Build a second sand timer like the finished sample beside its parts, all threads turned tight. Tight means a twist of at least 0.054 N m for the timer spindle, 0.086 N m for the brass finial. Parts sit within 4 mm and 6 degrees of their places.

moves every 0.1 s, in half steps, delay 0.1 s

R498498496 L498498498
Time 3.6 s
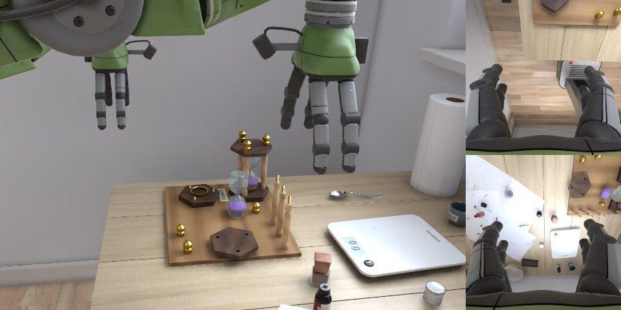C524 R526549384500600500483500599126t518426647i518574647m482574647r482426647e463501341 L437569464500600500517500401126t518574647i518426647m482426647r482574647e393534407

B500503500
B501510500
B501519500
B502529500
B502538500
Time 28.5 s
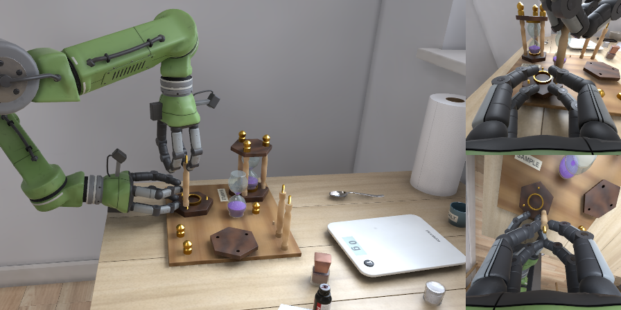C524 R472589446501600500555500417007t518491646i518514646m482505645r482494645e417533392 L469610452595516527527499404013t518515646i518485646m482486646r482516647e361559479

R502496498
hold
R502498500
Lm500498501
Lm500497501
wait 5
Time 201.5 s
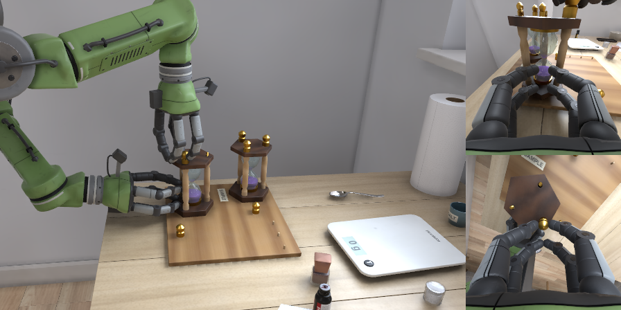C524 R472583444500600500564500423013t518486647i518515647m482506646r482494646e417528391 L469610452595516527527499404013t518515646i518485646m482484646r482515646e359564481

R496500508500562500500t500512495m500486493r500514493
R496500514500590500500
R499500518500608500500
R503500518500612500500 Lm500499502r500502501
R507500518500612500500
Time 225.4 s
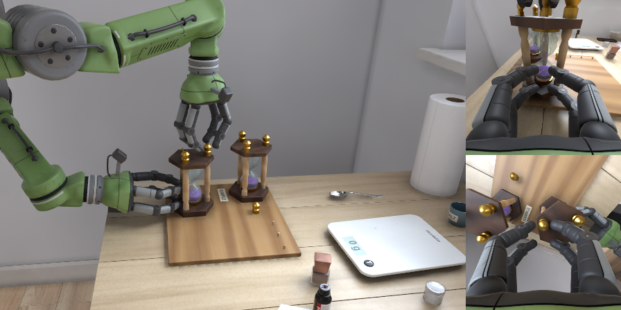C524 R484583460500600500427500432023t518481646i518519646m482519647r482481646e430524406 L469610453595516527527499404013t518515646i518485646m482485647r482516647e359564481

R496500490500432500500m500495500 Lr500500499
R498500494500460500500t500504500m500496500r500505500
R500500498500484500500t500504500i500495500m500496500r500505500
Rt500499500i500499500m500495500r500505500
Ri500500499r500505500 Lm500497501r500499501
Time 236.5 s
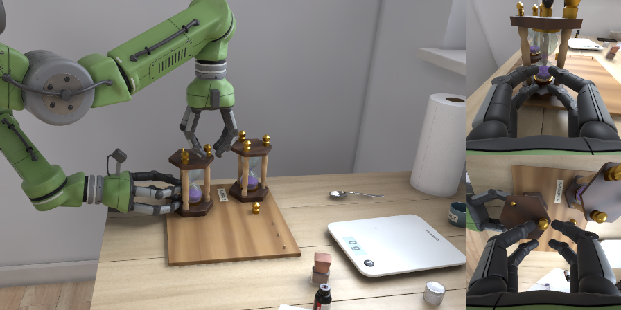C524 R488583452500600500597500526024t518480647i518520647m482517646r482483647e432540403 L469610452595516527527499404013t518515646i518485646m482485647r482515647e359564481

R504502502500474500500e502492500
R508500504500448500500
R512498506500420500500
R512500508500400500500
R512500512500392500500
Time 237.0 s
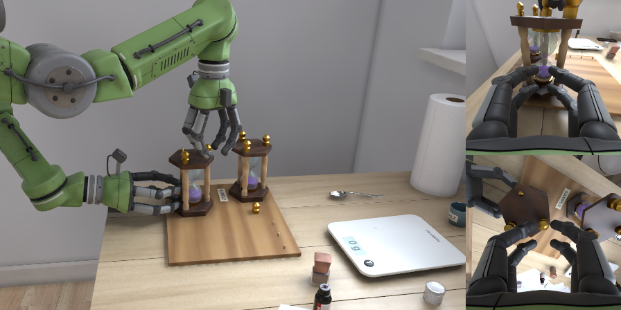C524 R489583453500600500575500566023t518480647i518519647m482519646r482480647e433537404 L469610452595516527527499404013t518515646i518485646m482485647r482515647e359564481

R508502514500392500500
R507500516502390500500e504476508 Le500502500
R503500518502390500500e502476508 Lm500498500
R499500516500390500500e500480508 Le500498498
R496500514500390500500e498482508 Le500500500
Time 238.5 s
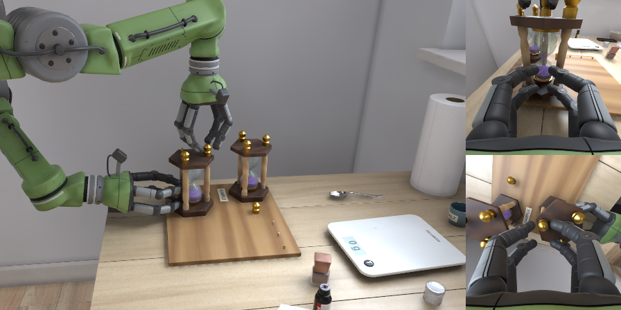C524 R484583460501600500420500440023t518480647i518519647m482519646r482480647e430525406 L469610452595516527527499404013t518515646i518485646m482485646r482515647e359564481

R494500490500420500500t501506500i500494500m500496500r500505500
R496500492500444500500i500494500m500496500r500505500
R498500496498472502500t500506500i500494499m500495500r500505500
Rt500501499i500499499m500495500r500505500 Lm500499501
R502500500500500500500r500505500 Lm500499501
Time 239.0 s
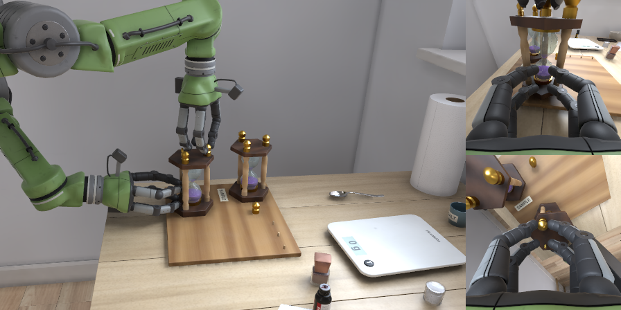C524 R482583458500600500463500407014t519485648i518515647m482514646r482486647e428523404 L469610452595516527527499404013t518515646i518485646m482485646r482515647e359564481

Rm500495500r500505500 Lm500499502
Rm500495500r500505500 Lr500501500
Rm500495500r500506500
Rt499500500m500495500
Rt500503499i500495498m500497498r500504498
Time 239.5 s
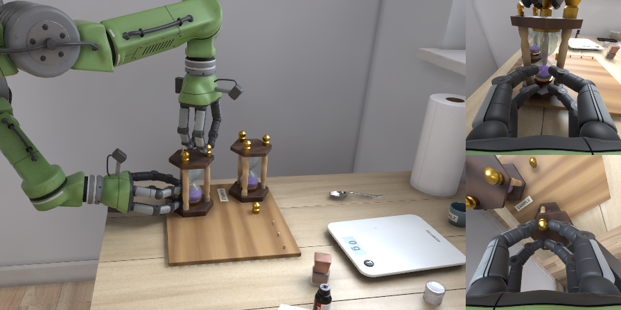C524 R482583458500600500463500407015t518484647i518515647m482507647r482494647e428523404 L469610453595516527527499404013t518515646i518485646m482486647r482516647e359564481

Rt500507497i500489495m500491495r500510494
Rt500512495i500483493m500485492r500515491 Lm500497501
Rr500515492
R500500500
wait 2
Lr500499500
Lm500497500
hold
R502500500500506500500
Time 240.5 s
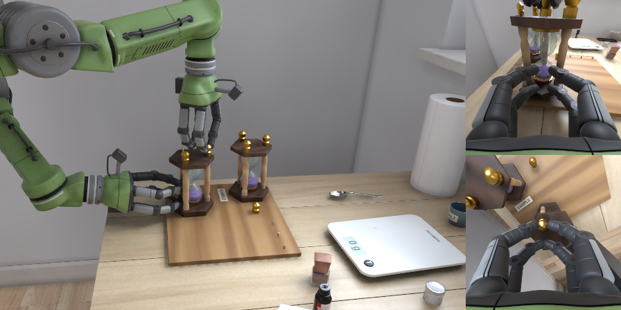C524 R482583458500600500463500407012t519486646i518513646m482506646r482495646e428523404 L469610452595516527527499404013t518515646i518485646m482485647r482515647e359564481

R502500504500526500500 Lm500497501
R504500506500550500500
R508500510500578500500
R512500512500600500500
R514500510500608500500 Lm500498501
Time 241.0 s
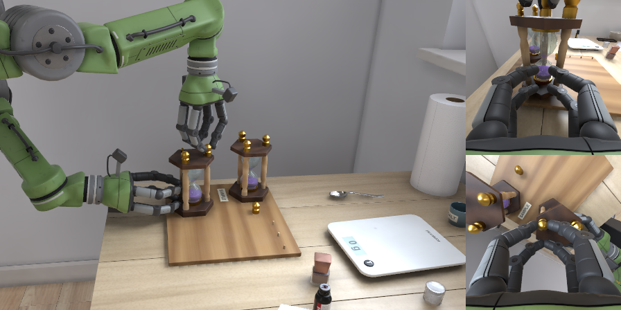C524 R483583460500600500426500433012t518486646i518513646m482506646r482495646e429524405 L469610452595516527527499404013t518515646i518485646m482484646r482515646e359564481

R516500505500610500500
R518500501500610500500 Lr500501500
R518500499500608500500e512504504
R518500495500608500500
R518500491500610500500
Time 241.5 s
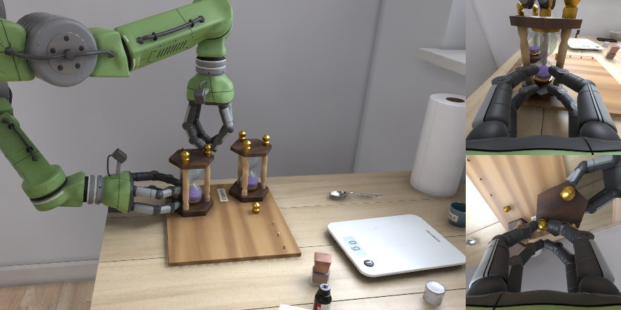C524 R488583461500600500404500528012t518486646i518513646m482506646r482495646e433527407 L469610452595516527527499404013t518515646i518485646m482485646r482515646e359564481

R516500489500610500500
R514500488500610500500
R509500484500608500500 Lr500501501
R507500482500608500500 Lm500499501
R503500482500610500500
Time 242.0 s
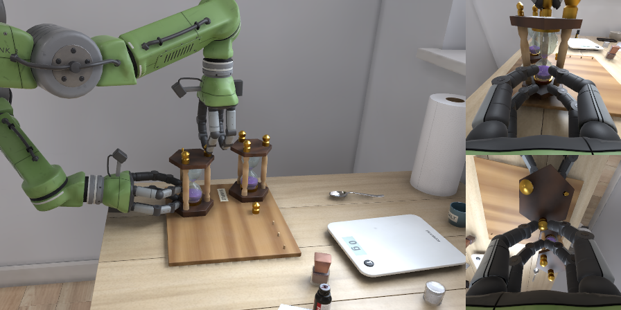C524 R491583457500600500483500599012t518486646i518513646m482506646r482495646e435532406 L469610452595516527527499404013t518515646i518485646m482485647r482515647e359564481

R499500482500610500500
R495500482498608500500
R493500484498608500500
R490500486500610500500i499484494 Lm500498501
R488500490500602500500i499484494e492514492
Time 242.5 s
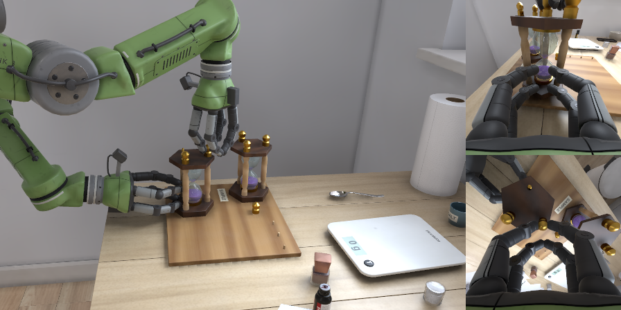C524 R490583453500600500568500573012t518486646i518513646m482506646r482495646e434536404 L469610452595516527527499404013t518515646i518485646m482485647r482515647e359564481

R490500494500580500500i499484494e494508494
R492500496500556500500t500507498i499490496m500491496r500509496e496506496
R496500498500530500500t500502499i500498499m500498499r500502499
R498500500500512502500t500499500i500501500m500501500r500499500
Rt500499500i500501500m500501500r500499500
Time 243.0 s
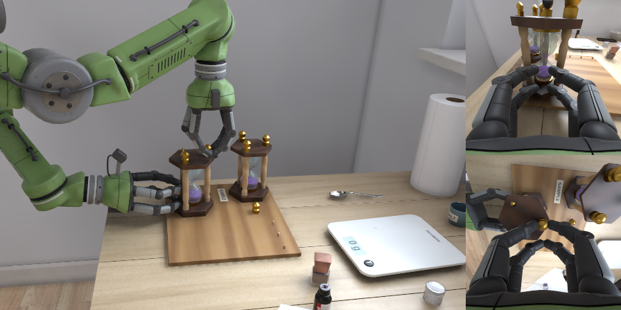C524 R488583452500600500596500526013t518485646i518514646m482507646r482494646e432539403 L469610452595516527527499404013t518515646i518485646m482485647r482515647e359564481

Rt500498500i500502500m500502500r500498500
R502502498500500500500t500498500i500502500m500502500r500498500 Lr500501500
Rt500495500i500505500m500508500r500492500
R500500500t500496500i500504500m500510500r500489500
Rt500499500i500502500
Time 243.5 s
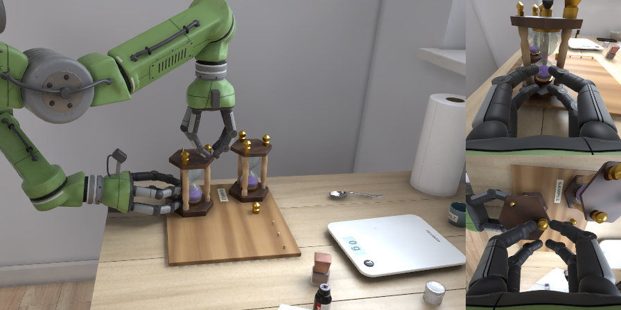C524 R488583452500600500597500525022t518481646i518518647m482512646r482489646e432539403 L469610452595516527527499404013t518515646i518485646m482485647r482515647e359564481

Rm500505501r500494501
R502500500500486500500
R506500502500464500500r500498500
R510502504500438500500r500499500
R512502508500412500500
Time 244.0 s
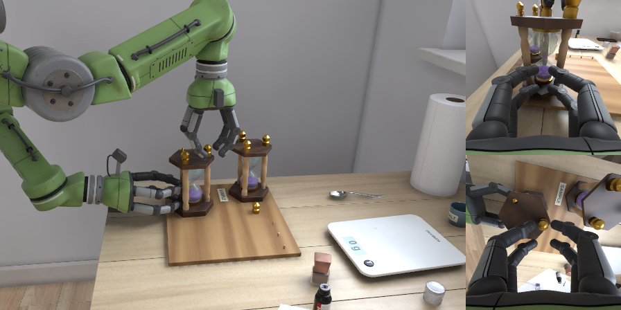C524 R488583453500600500590500543023t518481646i518520647m482519647r482481647e432538403 L469610452595516527527499404013t518515646i518485646m482485647r482515647e359564481

R512500510500396500500
R512498514500390500500
R508500514500390500500
R505500516500390500500
R501500516502390500500
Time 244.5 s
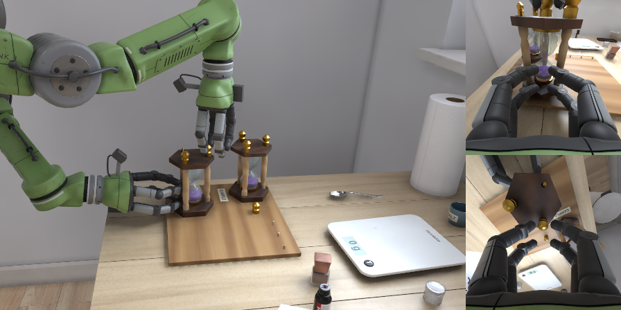C524 R491583456500600500516500599023t518481646i518520647m482519647r482481647e434534405 L469610452595516527527499404013t518515646i518485646m482485647r482515647e359564481

R497500516502390500500e500476506 Lr500500501e498500500
R494500514500390500500 Lm500497500r500500501
R492500512500390500500 Lr500499500
R490500510500390500500 Lr500500499
R486500508500390500500 Lr500501500
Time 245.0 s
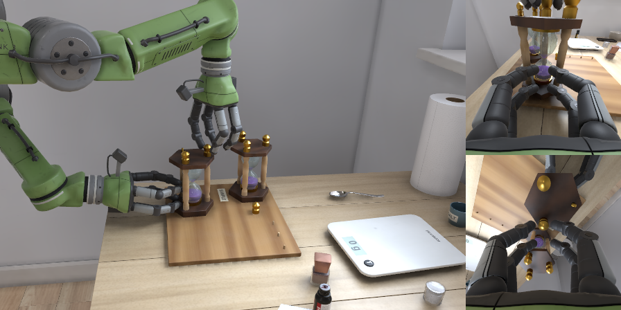C524 R490583460500600500424500565023t518481646i518520647m482519647r482481647e434528407 L469610452595516527527499404013t518515646i518485646m482484646r482515647e359564481

R484500507500392500500 Lm500498501
R482502503500392500500
R484500499500390500500
R486500494500390500500
R486500492500390500500
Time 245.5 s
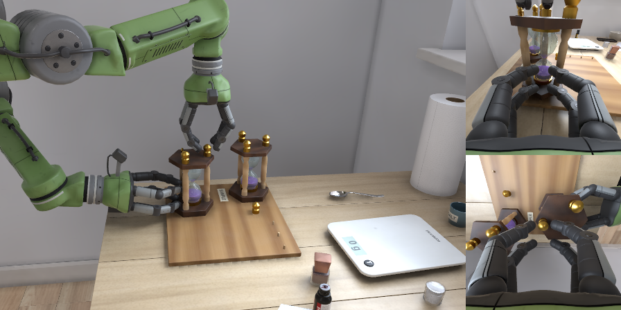C524 R485583461500600500405500469023t518481646i518520647m482519647r482481647e431526407 L469610452595516527527499404013t518515646i518485646m482485646r482515646e359564481

R488502488500390500500i500499500m500499500r500501500e488484488 Le498500498
R492500488500406500500t500504500i500495500m500494500r500505500
R494500490500428500500 Lm500499501
R498500494500456500500t500504500i500495500m500494500r500505500 Lm500499502
Rt500504500i500495500m500494500r500505500
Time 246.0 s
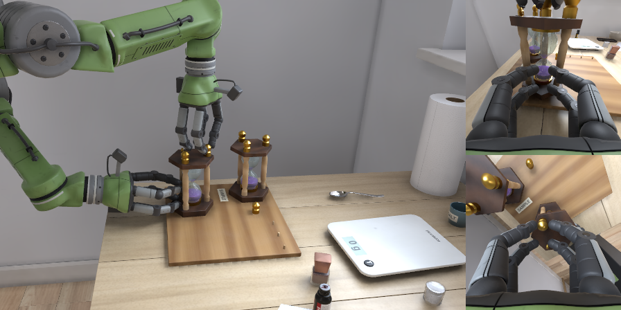C524 R482583458501600500459500409016t518484646i518516647m482515647r482485647e428523404 L469610452595516527527499404013t518515646i518485646m482485646r482515646e359564481

Rt500499500i500498500m500494500r500505500
R500500500500500502500t500499500i500500499m500494500r500505500
Rm500494500r500505500 Lm500498501
Rr500505500
Rt500501500m500498499r500503500
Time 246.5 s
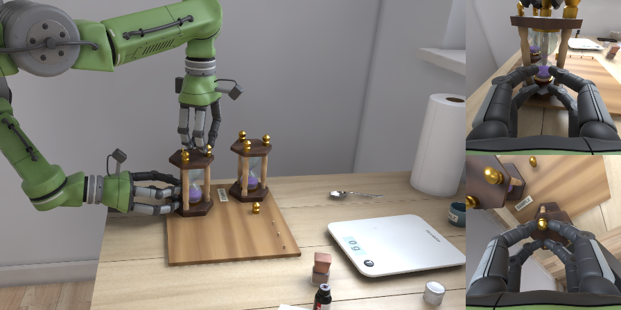C524 R482583458500600500463500407016t518483647i518515646m482507647r482491647e428522404 L469610453595516527527499404013t518515646i518485646m482485647r482515647e359564481

Rt500506498i500492498m500493496r500507497
Rt500510496i500486495m500486493r500513493
R502502502500514500500t500512495i500482493m500483491r500516491
R504500504500534500500i500484493
R506500508500562500500 Lm500497500
R510500512500588500500
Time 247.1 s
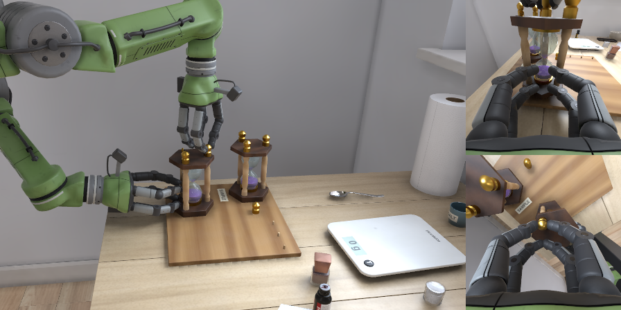C524 R483583459500600500447500415012t518485646i518513646m482505646r482494646e429523404 L469610452595516527527499404013t518515646i518485646m482485647r482515647e359564481

R512500512500604500500
R516500509500610500500
R518500505500610500500 Lm500498501
R518500501500608500500
R518500497500608500500
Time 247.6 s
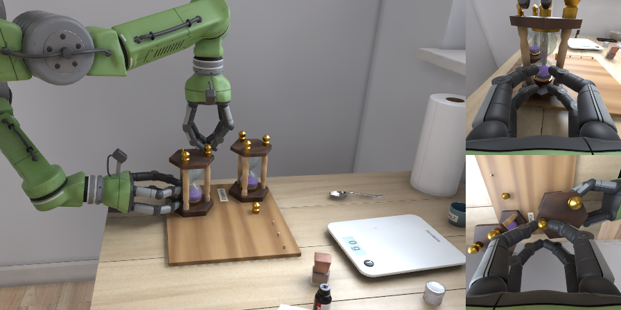C524 R486583461500600500400500496012t518486646i518513646m482505646r482494646e432526407 L469610452595516527527499404013t518515646i518485646m482485646r482515647e359564481

R518500493500608500500
R518500491500610500500e508506500
R516500487500610500500e508504498
R512500486500610500500
R509500484498610500500
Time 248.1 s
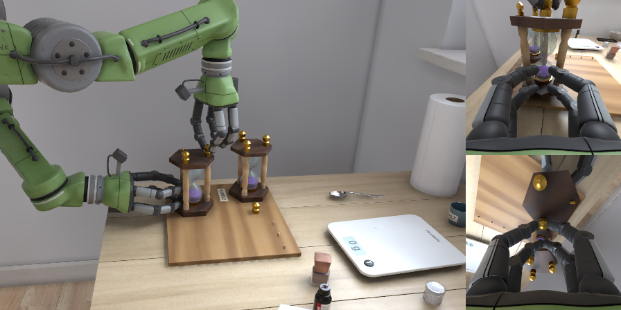C524 R490583459500600500444500583011t518486646i518513646m482505646r482494646e434529407 L469610452595516527527499404013t518515646i518485646m482485646r482515647e359564481

R505500482500608500500
R501500482500608500500
R497500482500610500500
R495500482500610500500
R491500484500608500500
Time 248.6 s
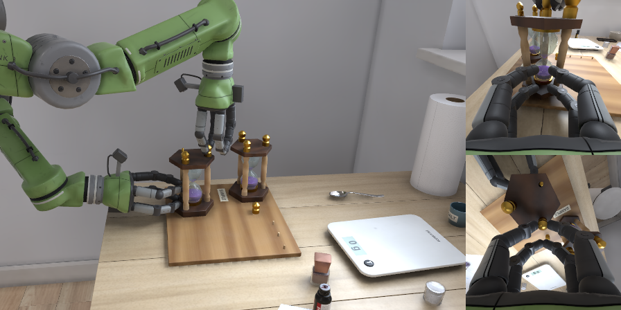C524 R491583455500600500541500591012t518486646i518513646m482505646r482494646e434534405 L469610452595516527527499404013t518515646i518485646m482485647r482515647e359564481

R490500488500608500500 Lm500499501
R490500490500594502500
R490500494500572502500t501510496i500485494r500514493
R494500498500546500500t500505498i500493497m500492497r500507497
R496500500500522500500t501500500i500500501m500500501r500500501
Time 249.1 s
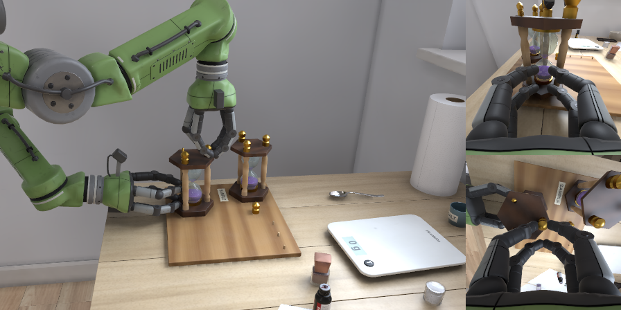C524 R488583452500600500596500529012t518485646i518513646m482505646r482494646e432540403 L469610452595516527527499404013t518515646i518485646m482485647r482515647e359564481

R500500500500508500500t500499500i500501500m500501500r500499500
Rt500498500i500502500m500501500r500499500
Rt500498500i500502499m500502499r500498499
R500502498t500497499i500503499m500503499r500497499
Rt500495500i500505500m500510500r500490500
Rt500497500i500503500m500512500
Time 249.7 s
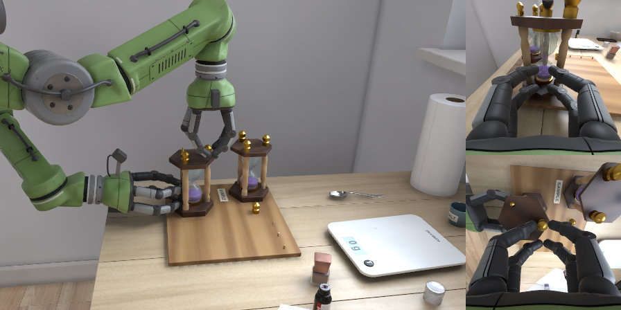C524 R488583452500600500597500526018t518482646i518516646m482507646r482491646e432540403 L469610452595516527527499404013t518515646i518485646m482485647r482515647e359564481

Rt500500501i500502501r500492501
hold
R502500500500490500500
R504500502500478500500
R506500502500462500500
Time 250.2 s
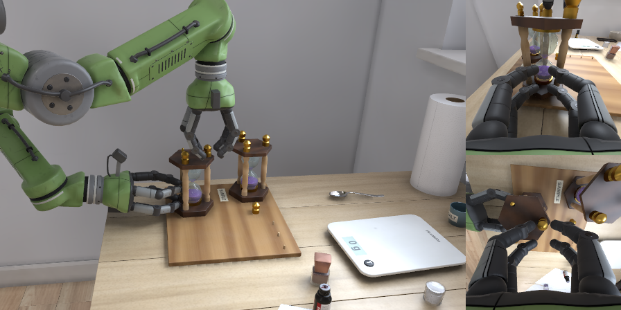C524 R488583452500600500596500528023t518480647i518519647m482519646r482481647e432540403 L469610452595516527527499404013t518515646i518485646m482485647r482515647e359564481

R508500504500446500500 Lm500498500
R510500506500436500500e506480504
R508500506500436500500t500503500i500498500m500499501r500503500
R506500504500450500500t500506500i500495500m500496501r500505500
R502502502500468500500i500495500m500496500r500505500 Lm500498501
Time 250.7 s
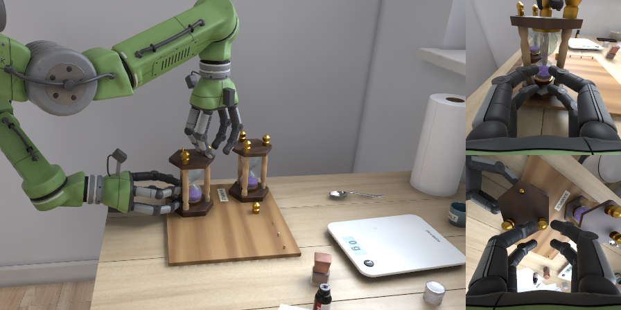C524 R490583454500600500571500570022t518481647i518519647m482519646r482481647e433536404 L469610452595516527527499404013t518515646i518485646m482485646r482515647e359563481

R502498502500484500500t501506500i500495500m500494500r500506500
Rt501501500i500495500m500494500r500506500
Rt500500499i500499500m500495500r500506500
Ri500500499m500494500r500506500
Rm500494500r500506500
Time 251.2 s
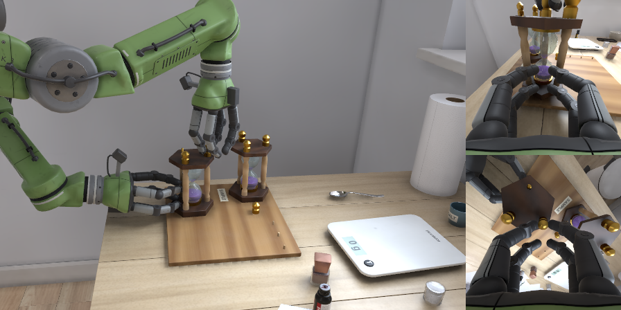C524 R490583454500600500560500580015t518484647i518515647m482511647r482490647e434535404 L469610452595516527527499404013t518515646i518485646m482485646r482515647e359563481

Rm500494500
Rt500504498i500494498m500495497r500505497
Rt500513495i500480492m500482490r500518490
Rt500522490i500469484m500472482r500529481
R500500498500508500500t500524488i500466480m500469479r500532478
R498500498500520500500m500469479
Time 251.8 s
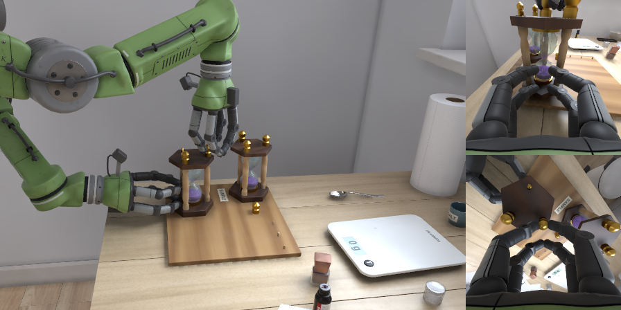C524 R490583454500600500560500580011t518487646i518513646m482506646r482496645e433536404 L469610452595516527527499404013t518515646i518485646m482485646r482515647e359563481

R496500496500536500500
R496500494500548500500
R494500494500554500500 Lr500502500
R494500494500554500500 Lm500499501
R494500496500544500500 Lm500499502r500502501
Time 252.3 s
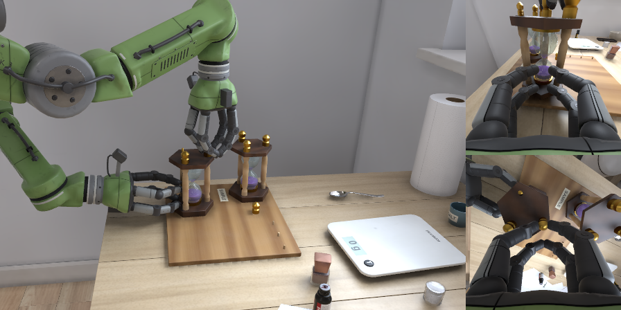C524 R489583453500600500583500555010t517487646i518513646m482506645r482496645e433537403 L469610452595516527527499404013t518515646i518485646m482485646r482515646e359563481

R496500498500532500500
R498500500500518500500
hold
Lm500498501
Lm500498500
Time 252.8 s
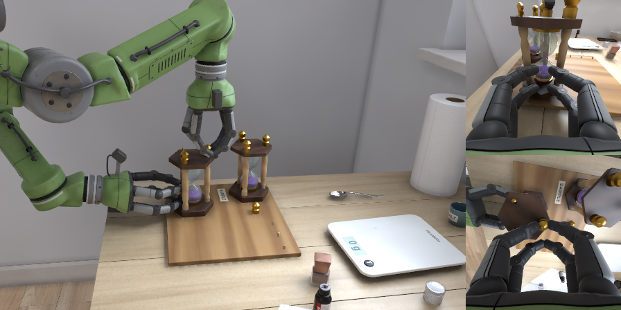C524 R488583452500600500594500533010t517487646i518513646m482506645r482496645e432539403 L469610453595516527527499404013t518515646i518485646m482485647r482515647e359563481

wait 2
Rt501513494i499480491m500482490r500518490
Rt500501499i500498499m500498499r500502499
Rt500499500i500501500m500501500r500499500
Rt500499500i500501500m500501500r500499500 Lm500499500
Rt500499500i500501500m500501500r500499500
Rt500498500i500502500m500502500r500498500
Rt501494500i500506500m500509500r500491500 Lr500503501
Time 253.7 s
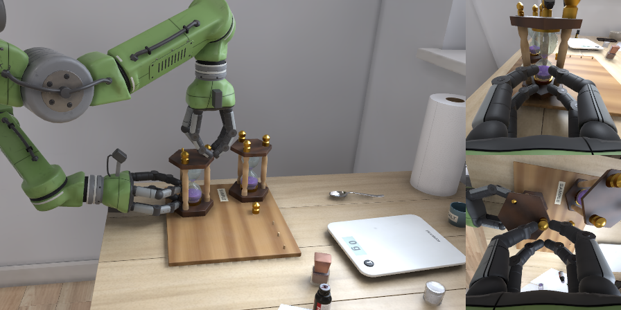C524 R488583452500600500594500533016t516484646i518516647m482508646r482494646e432539403 L469610453595516527527499404013t518515646i518485646m482485647r482515647e359563481

Rm500510500r500488500
Rt501497500i500503500 Lm500500501
Rt501501500i500499500
hold
hold
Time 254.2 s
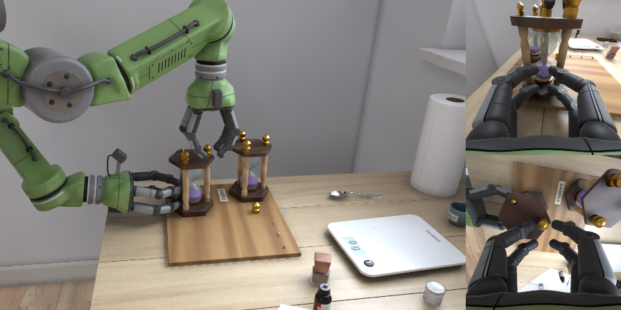C524 R488583452500600500594500533025t518479646i518521647m482518646r482482646e432539403 L469610453595516527527499404013t518515646i518485646m482485647r482515647e359563481

R502490500500498500500m500501500
R504480498500492500500t500498500i500502500m500503500r500497500
R512474494500474500500 Lm500498500r500501500
R522476491498452500500
R532486489496428498500
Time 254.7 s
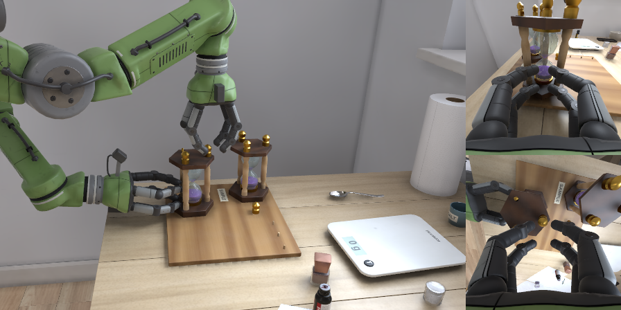C524 R489580452501600500591499541025t518479646i518521646m482521646r482479646e433537403 L469610453595516527527499404013t518515646i518485646m482486647r482516647e359563481

R540498487496410496500 Lm500498501
R542506487496400494500
R538508489496396494500
R536510489498396494500e506488490 Le500502500
R534510489500396494500 Lr500500501
